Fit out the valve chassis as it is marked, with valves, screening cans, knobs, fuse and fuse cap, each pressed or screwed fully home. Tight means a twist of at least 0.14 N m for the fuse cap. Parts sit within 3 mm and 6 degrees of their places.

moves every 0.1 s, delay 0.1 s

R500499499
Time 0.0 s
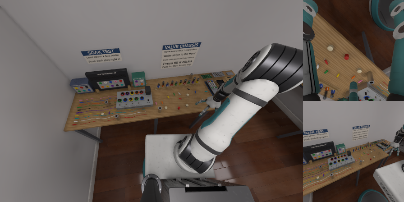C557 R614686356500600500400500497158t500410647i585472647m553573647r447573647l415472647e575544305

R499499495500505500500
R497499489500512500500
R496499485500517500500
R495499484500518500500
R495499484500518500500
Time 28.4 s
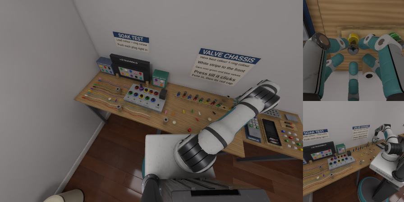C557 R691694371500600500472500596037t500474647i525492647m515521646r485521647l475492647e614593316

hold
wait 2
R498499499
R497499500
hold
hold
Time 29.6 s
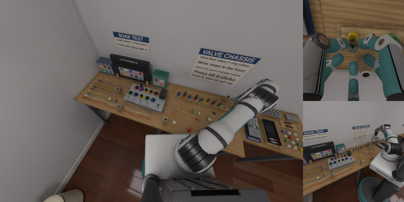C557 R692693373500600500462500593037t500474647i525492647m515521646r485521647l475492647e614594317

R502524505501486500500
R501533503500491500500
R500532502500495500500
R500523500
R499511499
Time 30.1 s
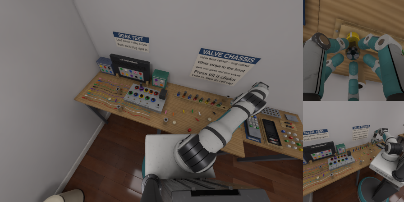C557 R693705376500600500443500582037t500474647i525492647m515521646r485521647l475492647e616608319

hold
hold
Rt500502500i498500500m499499500r501498500l502501500
Rt500505500i495501500m498496500r503495500l505502500
Rl505502500
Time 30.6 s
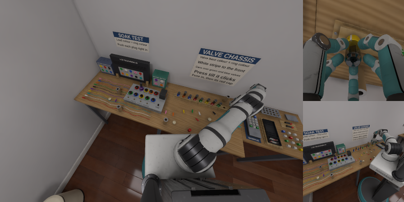C557 R693708376500600500443500582035t500475647i524492647m515521646r485520647l476492647e616610319

Rt500505500i494502500m497496500r504495500l506502500
Rt500505500i494502499m497496500r504495499l506502499
Rt500505500i494502499r504495499l506502499
Rt500500499i499500499r501499499l501500499
Rt500506497i490503495m495494496r506492495l510503495
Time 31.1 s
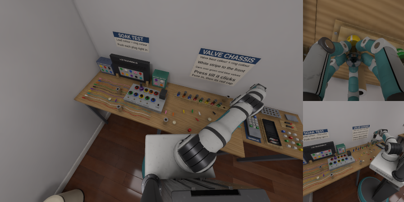C557 R693708376500600500443500582024t500480648i519494648m512517647r489516648l481494648e616610319

Rt500511493i483505490m490487491r510485490l517505490
Rt500516491i477507486m487483487r514481486l523507486
Rm488484488r513482487
hold
Rm489484489
Ri479507487
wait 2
R499486499
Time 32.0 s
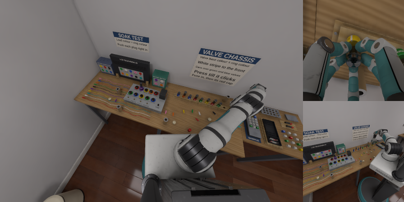C557 R693708376500600500443500582021t500481646i518494647m511515646r489515647l482495647e616610319

R498472499
R493459500500501500500
R484454502
R472456506500502500500
R461465508500503500500
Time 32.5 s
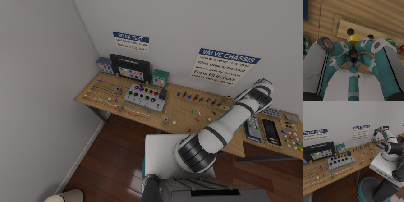C557 R690694377500600500444500583021t500481646i518494647m511515646r489515647l482495647e613596318

R453476510500504500500
R449485511500505500500t500514493l522505487
R447491512500505501500
R446494512500505501500
R446494511500504500500
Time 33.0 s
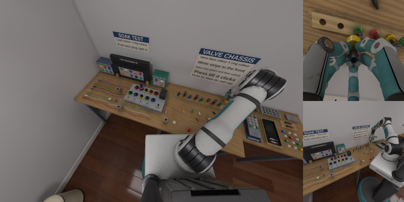C557 R666682382500600501450500587021t500481646i518494647m511515646r489515647l482495647e600572319

R446494511500504500500
R446494511500504501500
R446495512500505501500
R447495512500505501500
R447494512500504500500t500514492i479508487m490483489r512482487
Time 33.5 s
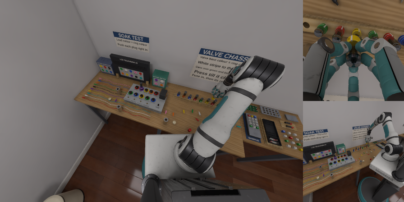C557 R637680388500600501458500591021t500481646i518494647m511515646r489515647l482495647e586560320

R447494512500504500500
R446494512500505501500
R447495511500505501500
R447495511500504500500
R447494512500504500500
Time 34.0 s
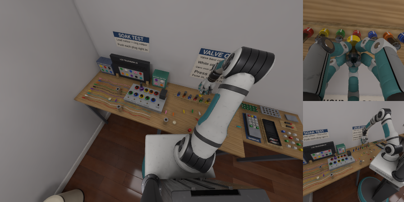C557 R609677395500600500466500594021t500481646i518494647m511515646r489514646l482494647e572553321

R447495512500505501500
R448495512500505501500
R447495511500504501500
R447494511500504500500
R448494512500505500500
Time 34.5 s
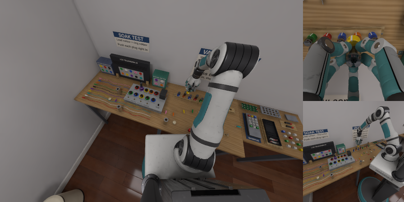C557 R580675401500600500474500596021t500481646i518494647m511515646r489514646l482494647e560550322

R448495512500505501500
R448495512501504501500
R448495512501504501500
R447495511500504501500
R448495511500505500500
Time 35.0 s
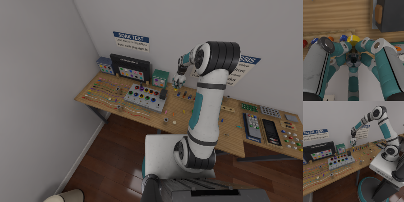C557 R552673407500600500482500598021t500481646i518494647m511515646r489514646l482494647e548550324

R448495512500505500500
R448495512500504501500
R448495512500504501500
R449495511500505501500
R449494512501505500500l522504487
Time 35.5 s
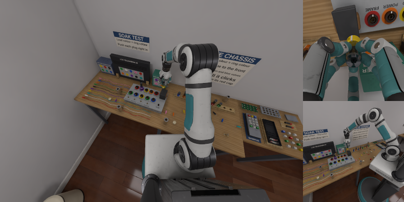C557 R523671414501600500490501600021t500481646i518494647m511515646r489514646l482494647e536554328

R449494511501504500500
R450495511500504501500
R454495510500504501500
R460496509500503501500
R467496507501503501500
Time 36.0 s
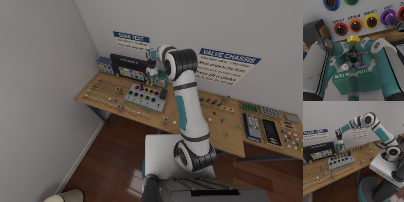C557 R496668420501600500499500600021t500481646i518494647m511515646r489514646l482494647e525562332

R473497506501503500500
R480497504
R486498502500501501500
R494497501
R499498500
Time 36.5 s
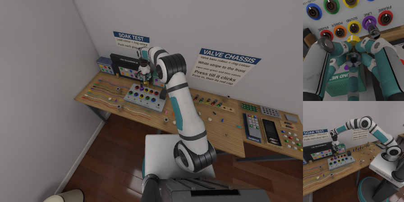C557 R482667423500600500503500600021t500481646i518494647m511515646r489514646l482494647e518568334

hold
Ri479507487m491483489
hold
hold
R503499498
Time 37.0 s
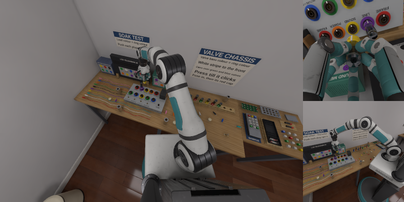C557 R481667423500600500503500600021t500481646i518494647m511515646r489514646l483494647e518568335

hold
R503498499
hold
R501499499
hold
R502504500
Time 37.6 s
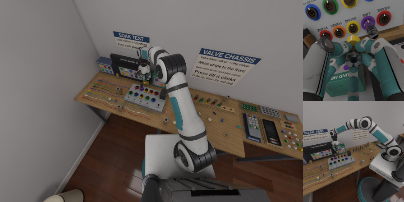C557 R482667423500600500503500600021t500481646i518494647m511515646r489514646l483494647e518568334

R505513503
R507525505500499500500
R507537505
R505543503
R503541501
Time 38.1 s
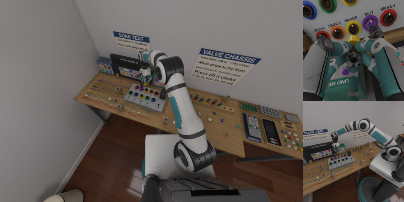C557 R484678425500600500502500600021t500481646i518494647m511515646r489514646l483494647e518574338

R502532500
R502522499
R501514498
R501510499
R501506499
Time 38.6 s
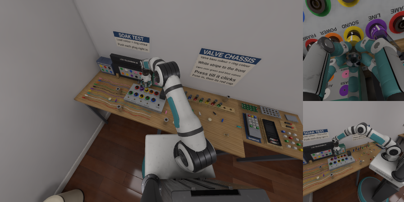C557 R484694426500600500502500600021t500481646i518494647m511515646r489514646l483494647e517582342

R501502499
hold
hold
R501503499
R501508499
R501511499
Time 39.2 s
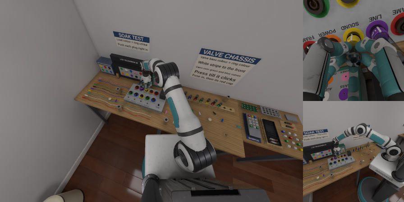C557 R484697426500600500502500600021t500481646i518494647m511515646r489514646l483494647e517583343

R501513499
R501516498m488484489r513483487l521507487
R501517498
R501517498
R501516498
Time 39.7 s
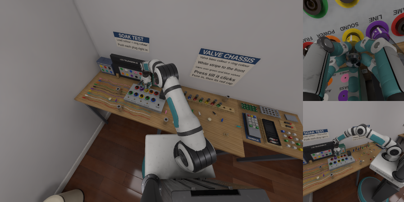C557 R484698427500600501502499600021t500481646i518494646m511515645r490514646l482494646e516585345

R501510498
R501504498
R501500498
R501496498
hold
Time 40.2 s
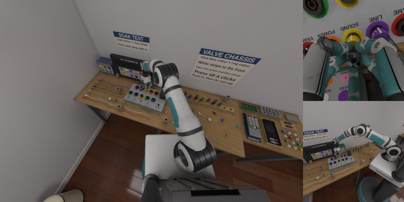C557 R484697426500600500502500600021t500481646i518494646m511515645r489514646l482495646e516584343

hold
R501496499
hold
R501497499t500507496i489504494m494491494r507491494l511503494
R501498499t500501500i499500500m500499500r500499500l501500500
R501499499t500499500i501500500m500501500r500501500l499500500
hold
Rt500499499i500500499m500500499r500500499l500500499
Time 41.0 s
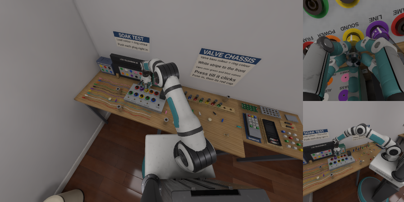C557 R484697426500600500502500600025t500479647i520493647m512517646r488516647l480494647e517584343

Ri501500499m501500499r500500499l499500499
Rt500497499i503499499m502502499r498502499l497499499
Rt500497500i503499500m502503500r498503500
R501492499t500498500l498499500
R501481499t500499501m501501501l498499501
R501467499m501501501
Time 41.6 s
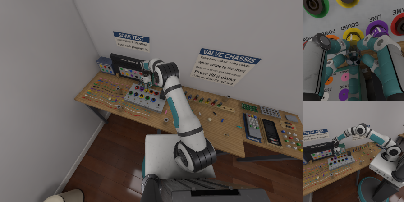C557 R484695426500600500502500600031t500476646i523492646m514519646r486519646l478493646e517583342

R502455498i501500500r499501500
R508449497500499500500t500498500i502500500m501501500r498502500l498499500
R517450495500497500500m501501500
R530460494500496500500
R542475491499495500500
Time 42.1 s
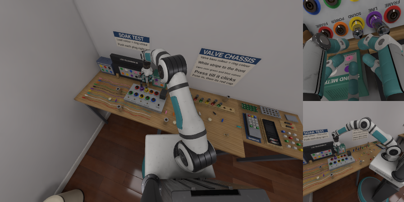C557 R489672425500600501499499600035t500474646i524492646m515521646r485521646l476492647e520570337

R550491489499494500500
R552503489500493500500
R552510489500493499500
R552512489500493499500
R552513489500494500500
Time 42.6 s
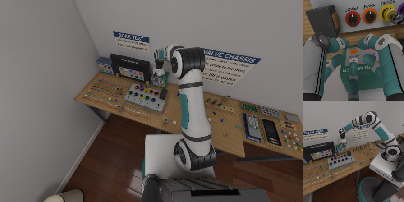C557 R515671420500600500488500599036t500474646i525492646m515521646r484521646l475492647e532560332

R552513488500494500500
R552513488500493500500
R552512489500493499500
R552512489500494499500
R552513489500494500500
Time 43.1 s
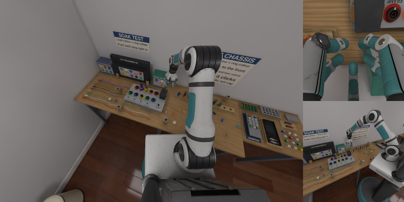C557 R543678415500600500475500597036t500474646i525492646m515521646r484521646l475492647e543557331

R552513489500493500500
R551513488500493500500
R547512489500494499500
R543510490500495499500
R537508492500495500500
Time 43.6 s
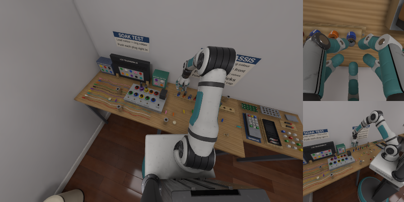C557 R569685410500600500464500593036t500474646i525492646m515521646r484521646l475492647e555558332

R531507493500496500500
R524506494500497499500
R517504496500498499500
R510502497
R504500498
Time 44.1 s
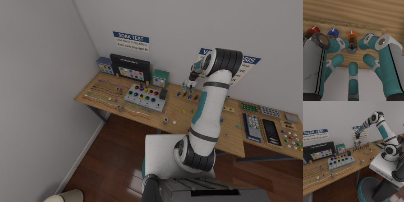C557 R582689408500600500459500591036t500474646i525492646m515521646r484521646l475492647e562560332

hold
R500499499
hold
hold
hold
R499499499
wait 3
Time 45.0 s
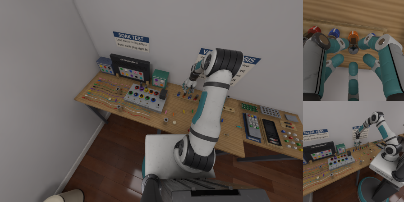C557 R583689407500600500459500591036t500474646i525492646m515521646r484521646l475492647e563561332

R502504506500502500500
R503510513500503500500
R502522512500503500500
R501531506
R501530501
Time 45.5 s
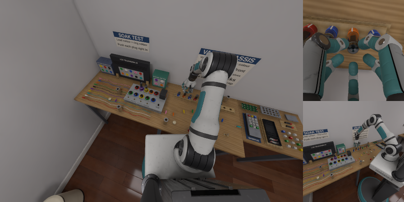C557 R583696412500600499462501592036t500474646i525492646m515521646r484521646l475492647e564566336

R501522499
R500511499
hold
hold
Rt500501500i499500500m499499500r501499500l502500500
Rt500504500i496501500m497496500r503497500l505501500
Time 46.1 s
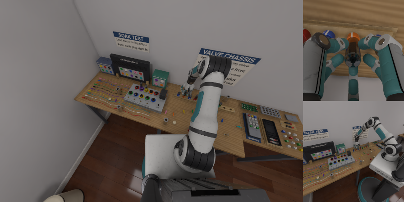C557 R584704412500600500462500592036t500474646i525492646m515521646r484521646l475492647e565572340

hold
Rt500504500i495501500m497496500r503496500l505502500
Rt500504500i495501500m497496500r503496500l505502500
Rt500504500i495501500m497496500r503496500l505502500
Rt500502500i495502500m500499500r503496500l501500500
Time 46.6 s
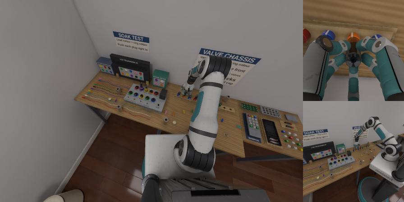C557 R584704412500600500462500592025t500479647i519493647m512516647r488517647l480494647e565572340

Rt500502499i496502498m497496498r502497498l505502497
Rt500508496i488504493m492489493r507490494l513504493
Rt500514492i481506488m488483488r511484488l521507488
Rt500515492i479507487m487482487r512483488l522507487
Ri480507487r512484488
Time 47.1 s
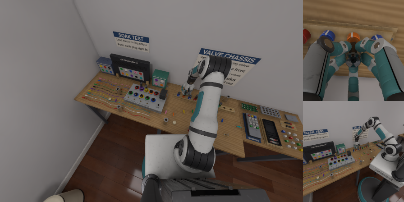C557 R583704412500600500462500592022t500481646i518494646m511515646r489515646l482494647e565572340

hold
Rl521506487
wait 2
R500486499
R499472499
R495458499501501500500
R487452499500502500500
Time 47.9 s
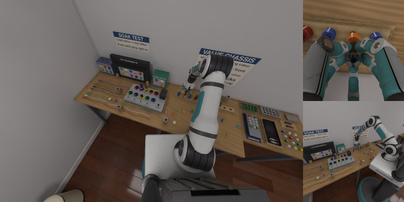C557 R583699412501600500462500592021t500481646i517494646m511515646r489515646l482495647e564569338

R475452502500503500500
R464460502500503501500
R454471503500504501500
R449480503499505500500
R446488503499506500500
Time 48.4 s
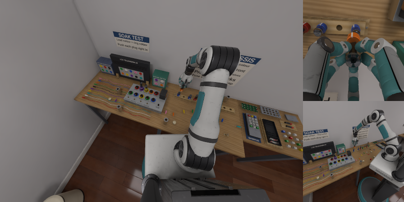C557 R568677413500600501467499594021t500481646i517494646m511515646r489515646l482495647e555556330

R445490504500506500500
R445492503500505500500
R446491503500505501500i481507488m487483488l522505487
R446491504500506501500
R446491504500506501500
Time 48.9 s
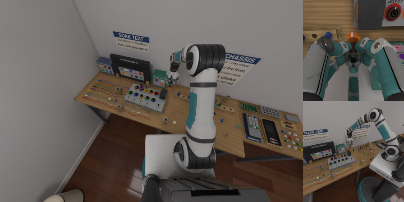C557 R539672415501600500477500597021t500481646i517494646m511515646r489515646l482495647e543555329

R446492503500505501500
R447492503500505500500
R451493503501505500500
R456494503501505501500
R464496502500504501500
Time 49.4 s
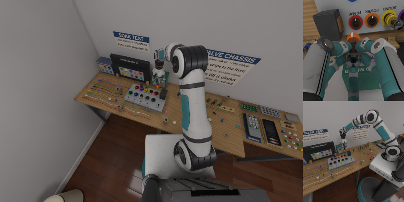C557 R510668417501600500487500599021t500481646i517494646m511515646r489515646l482494647e531557329

R471499502500503501500
R480502501
R488504500500501500500
R494502499
hold
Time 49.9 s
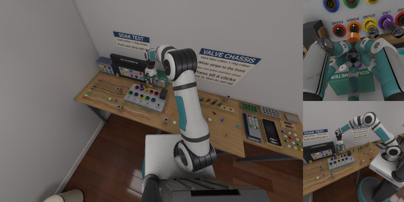C557 R495669418501600500492500600021t500481646i517494646m511515646r489515646l482494647e525561331

hold
hold
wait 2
R502498499
hold
hold
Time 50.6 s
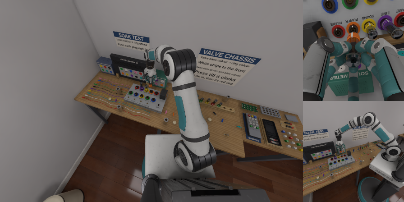C557 R495669418501600500492500600021t500481646i517494646m511515646r489515646l482494647e524561331

hold
R503508501
R504518503
R505529505
R505534506
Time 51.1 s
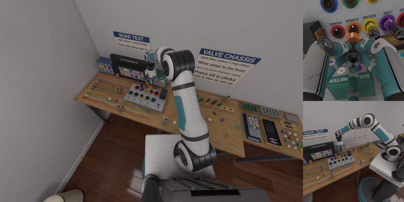C557 R496674419501600500492500600021t500481646i517494646m511515646r489515646l482494647e524563333

R505533504
R504527502
R502519500
R501512499
R501508499
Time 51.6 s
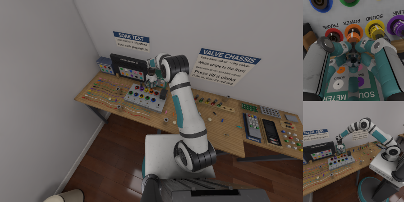C557 R497689421501600500492500600021t500481646i517494646m511515646r489515646l482494647e523571338

R501507499
hold
hold
hold
hold
R501504499
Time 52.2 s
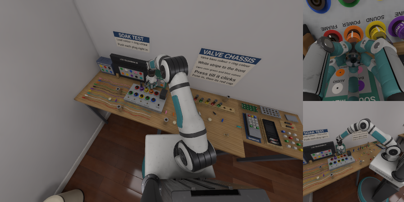C557 R497692421501600500492500600021t500481646i517494646m511515646r489515646l482494647e523573339

R501509499
R501510499
R501513499i481506488r513484488l521504488
R501516498r512484488l521507487
R502518498
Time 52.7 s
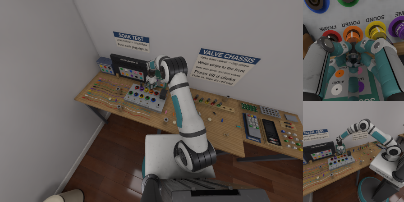C557 R497694422500600501492499600021t500481646i517494646m511515646r489515646l482494646e522575341

hold
R502516498
R502511498
R502504498
R502500498
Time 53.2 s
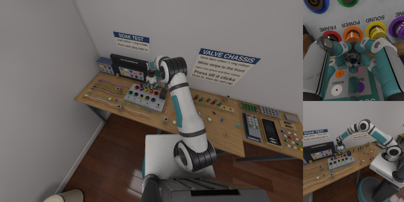C557 R497694422500600501492499600021t500481646i517494645m510515646r489514645l482494646e522575342

R502497499
R502496499
hold
R501497499
hold
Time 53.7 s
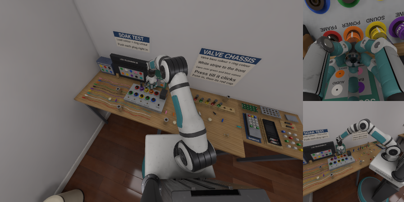C557 R497693421501600500492500600021t500481646i518494646m511515646r489514646l482494646e523574340

Rt500511495i485505492m491487491r509488492l516505491
R501498499t500504498i495502497m497495497r503496497l506502497
R501499499t500499500i501500500m500501500r500501500l499500500
hold
Rt500499500m500501500r500500499
R501500499i500500499r500500499l500500499
Rt500497499i502499499m502502499r498502499l498499499
Ri503499499l497499499
Ri503499500l497499500
R501492499m502502501r499502501
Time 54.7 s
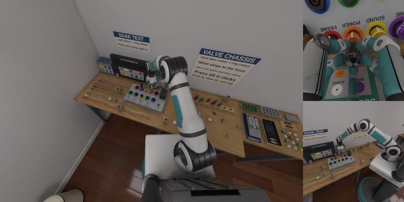C557 R497693421501600500492500600029t500476646i521493645m513518646r487518645l478493646e523574340

R501480499t500500501m501502501
R504465498t500499501i502500501m502503501r498503501l498499501
R508454497500501500500m501502500
R519453495500502500500t500499500
R534461492500503500500t500499500
